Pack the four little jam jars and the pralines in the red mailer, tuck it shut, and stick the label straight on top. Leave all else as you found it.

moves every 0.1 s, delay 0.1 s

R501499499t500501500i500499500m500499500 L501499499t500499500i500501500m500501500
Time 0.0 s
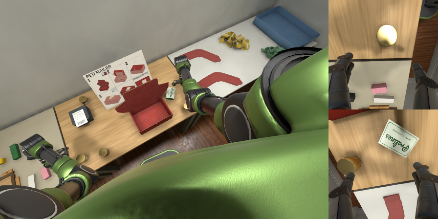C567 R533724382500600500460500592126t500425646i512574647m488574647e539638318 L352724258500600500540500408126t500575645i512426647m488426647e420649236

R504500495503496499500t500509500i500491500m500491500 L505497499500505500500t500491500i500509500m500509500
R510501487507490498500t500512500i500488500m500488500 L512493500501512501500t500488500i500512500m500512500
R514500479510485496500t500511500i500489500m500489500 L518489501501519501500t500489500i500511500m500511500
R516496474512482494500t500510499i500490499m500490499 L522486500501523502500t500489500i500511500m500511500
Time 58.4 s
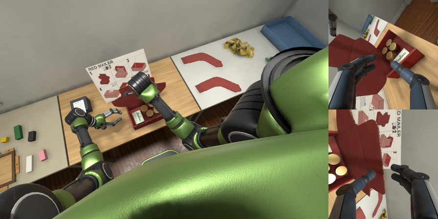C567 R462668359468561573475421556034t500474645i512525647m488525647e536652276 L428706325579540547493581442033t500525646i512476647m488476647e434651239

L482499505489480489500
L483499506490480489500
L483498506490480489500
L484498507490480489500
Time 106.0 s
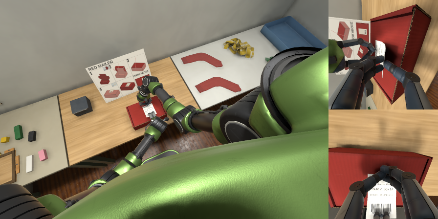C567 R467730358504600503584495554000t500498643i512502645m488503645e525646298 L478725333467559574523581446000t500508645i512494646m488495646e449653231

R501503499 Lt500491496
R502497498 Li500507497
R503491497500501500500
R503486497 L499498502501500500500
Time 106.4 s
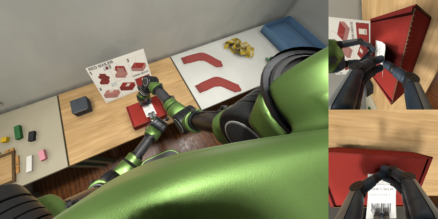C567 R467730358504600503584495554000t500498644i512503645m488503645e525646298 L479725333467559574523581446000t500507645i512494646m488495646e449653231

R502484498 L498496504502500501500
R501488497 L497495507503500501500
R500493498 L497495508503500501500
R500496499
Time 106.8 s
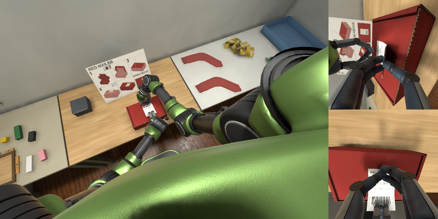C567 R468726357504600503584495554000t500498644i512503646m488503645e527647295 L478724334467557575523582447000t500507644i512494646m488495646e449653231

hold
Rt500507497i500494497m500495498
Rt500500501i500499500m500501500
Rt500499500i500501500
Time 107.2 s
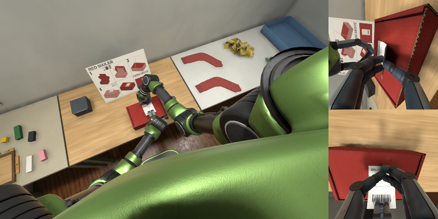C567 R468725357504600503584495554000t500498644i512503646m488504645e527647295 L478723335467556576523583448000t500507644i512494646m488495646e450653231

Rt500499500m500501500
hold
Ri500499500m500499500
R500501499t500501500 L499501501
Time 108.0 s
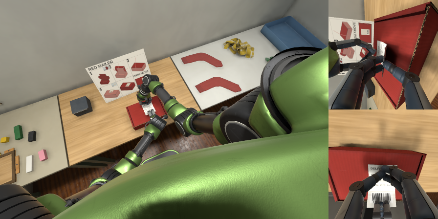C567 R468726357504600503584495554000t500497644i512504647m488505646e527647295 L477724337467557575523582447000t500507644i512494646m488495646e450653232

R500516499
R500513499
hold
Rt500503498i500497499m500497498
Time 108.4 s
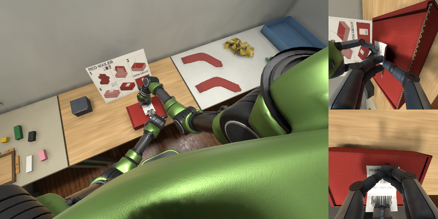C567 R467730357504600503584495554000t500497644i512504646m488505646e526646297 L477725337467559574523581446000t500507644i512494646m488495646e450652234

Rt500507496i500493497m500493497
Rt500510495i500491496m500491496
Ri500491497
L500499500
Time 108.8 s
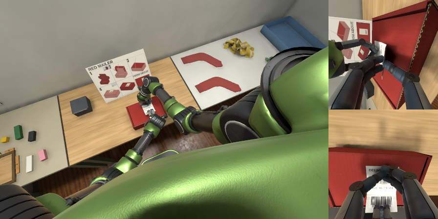C567 R467730358504600503584495553000t500498643i512503645m488504645e526646298 L476726338467559574523581446000t500507644i512494646m488495646e450652234

hold
L499499501
hold
hold
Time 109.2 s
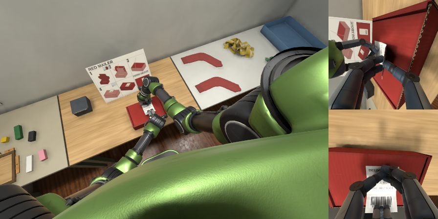C567 R467730358504600503584495553000t500499643i512503645m488504645e526646298 L476725338467559574523581446000t500507644i512494646m488495646e450652234

hold
Lt500493497m500508497
Lt500497499i500503499m500504499
Lt500501500i500499500m500499500
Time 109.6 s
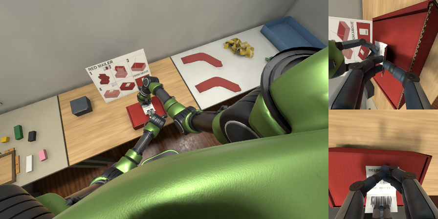C567 R467730358504600503584495553000t500499643i512503645m488504645e526646298 L476725338467559574523581446000t500507644i512494646m488495646e450652234

Lt500502500i500498500m500498500
Lt500503500i500497500m500497500
Lt500504500i500496500m500496500
Lt500508500i500493500m500492500
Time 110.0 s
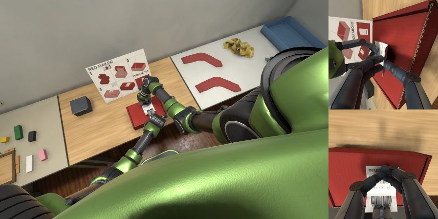C567 R467730358504600503584495553000t500499643i512503645m488504645e526646298 L476725338467559574523581446002t500510645i512491646m488492646e450652234

Lt500508500
Lt500508501i500495500
Lt500506501
hold
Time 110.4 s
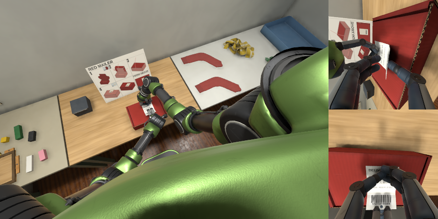C567 R467730358504600503584495553000t500499643i512503645m488504645e526646298 L476725338467559574523581446016t500518645i512486646m488486646e450652234

Lm500499500
hold
Lt500499500
hold
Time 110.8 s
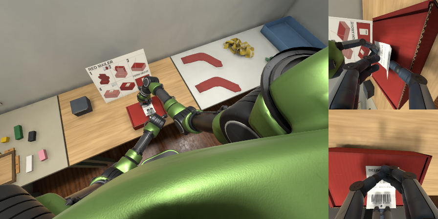C567 R467730358504600503584495553000t500499643i512503645m488503645e526646298 L476725338467559574523581446019t500521645i512485646m488485646e450652234

Lt500498500
hold
Lt500498500
hold
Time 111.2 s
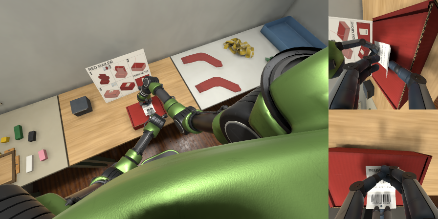C567 R467730358504600503584495553000t500499643i512503645m488503645e526646298 L476725338467559574523581446018t500519645i512485646m488485646e450652234

Lt500498500
L499500499
Lt500498500
hold
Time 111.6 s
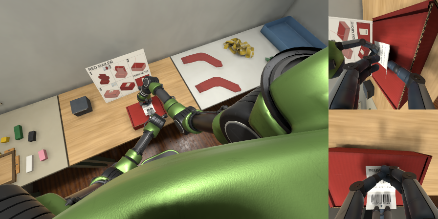C567 R467730358504600503584495553000t500499643i512503645m488503645e526646297 L476725338467559574523581446016t500518646i512485646m488485646e450652234

hold
L501500495
L503500491
L503500491
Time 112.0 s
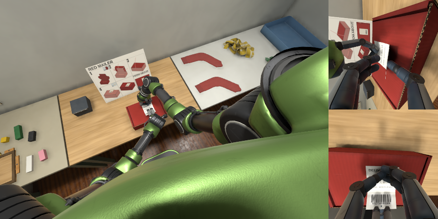C567 R467730358504600503584495553000t500499643i512503645m488503645e526646297 L476726337467559574523581446016t500518646i512485646m488485646e450652234

Lt500499499
hold
Lt500497498
hold
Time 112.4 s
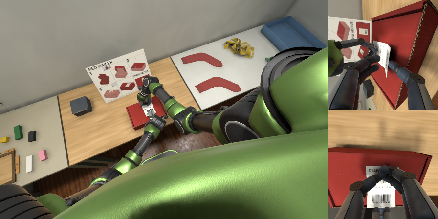C567 R467730357504600503584495553000t500499643i512503645m488503645e526646297 L477726336467558574523581446018t500519647i512485646m488485646e450652233

hold
L502499494t500497498
L503499492
L504499490t500497498
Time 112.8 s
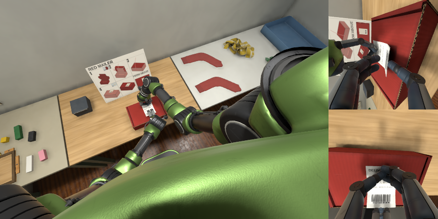C567 R467730357504600503584495553000t500499643i512503645m488503645e526646297 L477726336467558574523581446017t500519646i512485646m488485646e450652233

L505498487t500496498
L507497483
L508497481
L506497485t500499500
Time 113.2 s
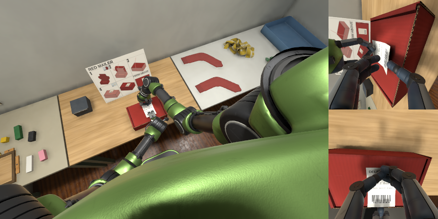C567 R467730357504600503584495553000t500499643i512502645m488503645e526646297 L478726332467559574523581446014t500516644i512485646m488485646e449653231

Lt500501501
L501500498
hold
hold
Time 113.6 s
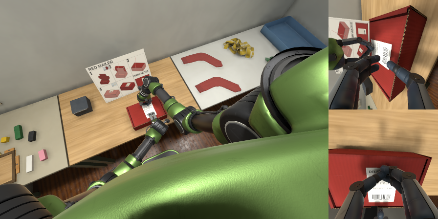C567 R467730358503600503584495553000t500499643i512502645m488503645e526646298 L479725330467559574523581446015t500516645i512485646m488485646e448653229

hold
R501497497 L507504484t500496500i500504500m500505500
R503492493 L512511471
R509491477 L513527468t500496500
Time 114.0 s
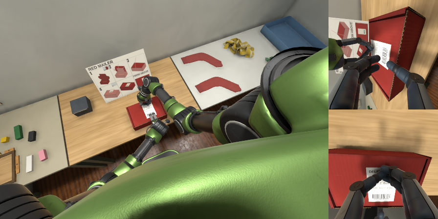C567 R467730357504600503584495554000t500498643i512503645m488503645e526646297 L481726328467559574523581446012t500515645i512486646m488486647e448653229

R514494462 L510539477t500496500i500504500m500505500
R513503463 L504546489t500496500i500504500m500505500
R509511477 L500542499t500496500i500504500m500505500
R503512492 L497529506t500496500i500504500m500505500
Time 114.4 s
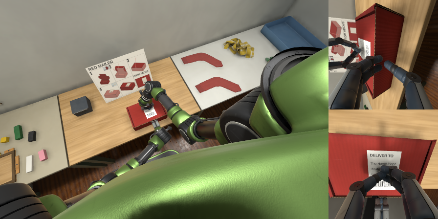C567 R471729348504600503584495554000t500498643i512503646m488503645e532650288 L484738321467558574523581447002t500510645i512491646m488492647e449653228

R501507499 L495516510t500496500i500504500
R500497499t500507497i500494498m500495498 Lt500499500i500501500m500501500
R497491501t500509496i500493497m500493497 L497501504t500495498i500504499m500504498
R483490514 Lt500491496i500506498m500507497
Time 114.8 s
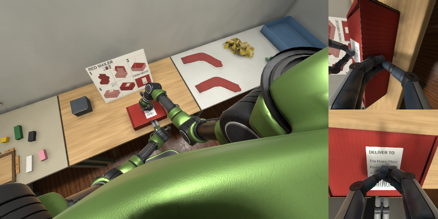C567 R471730347504600503584495554000t500498644i512502645m488503645e532650287 L482744324467559574523581446000t500507645i512495646m488496646e452652233

R469492526 Lt500490495i500507497m500508496
R470501526t500508496i500493497m500493497 Lt500497499i500501500m500503499
R481509514t500507496m500494497 Lt500499500i500499500m500501500
R498510493
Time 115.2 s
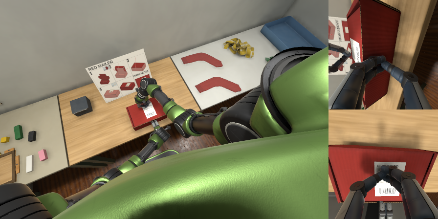C567 R464729354504600503584495554000t500499644i512503646m488504645e526647294 L482743324467559574523581446000t500505644i512497646m488497646e452652233

R509506475 Li500499500
R517504463t500506497i500494498m500494498 Li500501500
R519504458t500499500i500500501m500500501 Li500501500
R519504457t500503499i500497499m500497499 Li500501500m500502499
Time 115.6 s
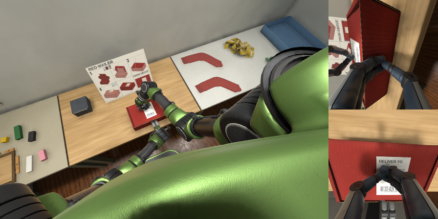C567 R466730346503600504584495554000t500498644i512502645m488504646e530649288 L482743324467559574523581446000t500505645i512496646m488497646e452652233

R518503459t500509496i500493497m500493497
R514497469499499499500t500511495i500492496m500492496
R509491485
R504487515t500508496i500494497m500494497
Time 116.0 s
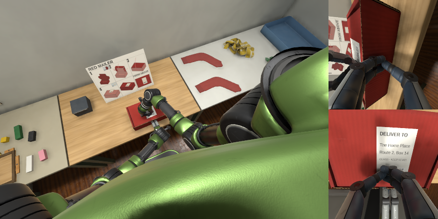C567 R471730336504600503584495554000t500499643i512502645m488503646e537652279 L482743324467559574523581446000t500505645i512496646m488497646e452652233

R503488542t500507496
R502494562
R503501566i500493497
R502508549t500508496i500492497m500493497
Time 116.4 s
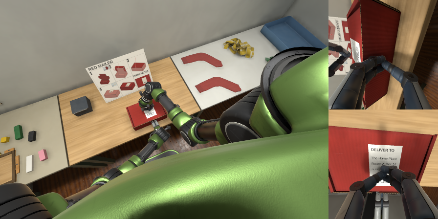C567 R471727349504600503584495554000t500499643i512503645m488503646e533650286 L482743324467559574523581446000t500505645i512496646m488497646e452652233

R502512524t500509496
R506510495t500503499i500497499m500497499
R511506475t500498501i500501500m500501500
R516504463m500501500
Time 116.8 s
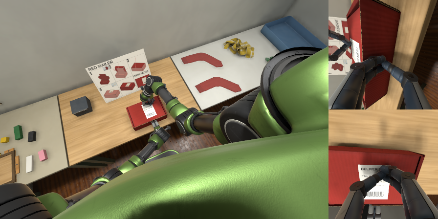C567 R472730357504600503584495554000t500498644i512502645m488504646e528647296 L482743323467559574523581446000t500505645i512496646m488497646e452652232

R518504458t500501499i500499500m500499499
R519504457t500507497i500495498m500494498
R518503459t500510495i500492496m500492496
R514497468i500492497
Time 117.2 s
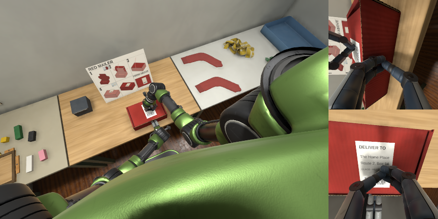C567 R478731345504600504584495554000t500498644i512502645m488504646e535651285 L482743324467559574523581446000t500505645i512496646m488497646e452652233

R508491480
R503490491m500493497
Rt500508496
hold
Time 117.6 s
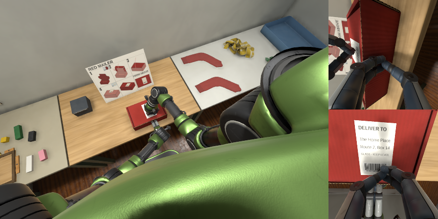C567 R480729339504600503584495554000t500499643i512502646m488503645e539652277 L482743324467559574523581446000t500505645i512496646m488497646e452652233

Ri500493496m500494497
Rt500507497i500493497
hold
Rt500506498i500495498m500495498
R506492501502501501500t500501499i500499499m500499499 L502494490t500501500i500497500m500498500
R516480505504501503500t500487501i500512501m500512501 L504485476t500512501i500487501m500487501
R529472509509502506500t500478501i500525501m500523501 L495475465t500521501i500478501m500482501
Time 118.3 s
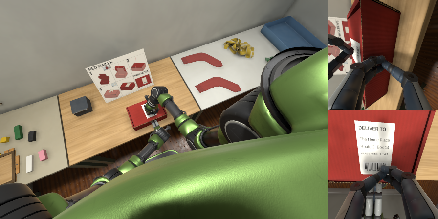C567 R481727339504600503584495554000t500498644i512503646m488504646e540652277 L483743323467559574523581446000t500506645i512495646m488496646e451652232

R539472512513503509500t500473502i500523501m500521501 L479469463t500524500i500476500m500476500
R545476514515504510500t500478501i500521501m500519501 L463466466i500483500m500482500
R547479516517505511500i500511500m500511500 L454465469
R547480517517505511500t500495500 L450465471
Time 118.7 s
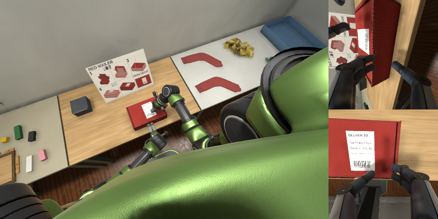C567 R493719344494598517586497551039t500471646i512527647m488527647e546653267 L476733312468559574524581446041t500530645i512472646m488473647e442653220

R547480518517504511500 L449465472501499501500
R547480518518504511500i500500499m500501500 L449465472
R547481517518504511500 L450464472502499501500
R538485513515504509500m500499500 L450464471
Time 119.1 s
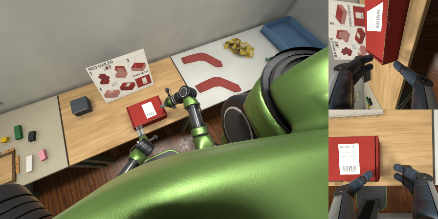C567 R508712351482592535589499546046t500468646i512531647m488531647e549652256 L460722303467559574524581446045t500531645i512470646m488470647e432650203

R524490508 L451464471
L460472477
L475482486
hold
